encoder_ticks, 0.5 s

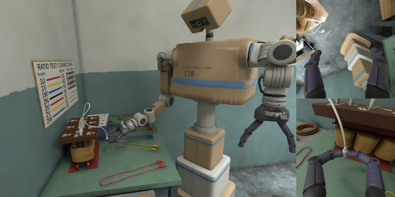R joints -10 4 -5 92 18 -11 94, 471 -350 101, 92 -23 -33, -22 -97 4, 6, tips 0 -13 129, 0 10 130. L joints 120 56 -128 141 -69 0 -72, 251 332 236, -1 0 -100, 47 -88 0, 126, tips 0 75 146, 0 -74 147. Torso joints 585. Base. Camera 880 400 531, -69 -69 -23, -70 71 -3
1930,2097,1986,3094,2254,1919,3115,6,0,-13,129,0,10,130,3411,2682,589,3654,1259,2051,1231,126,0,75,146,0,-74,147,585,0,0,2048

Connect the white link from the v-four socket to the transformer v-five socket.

1882,2229,2061,3347,2140,1733,3245,0,0,2,119,0,-14,112,3411,2681,589,3652,1260,2052,1230,126,0,75,146,0,-74,147,585,0,0,2048
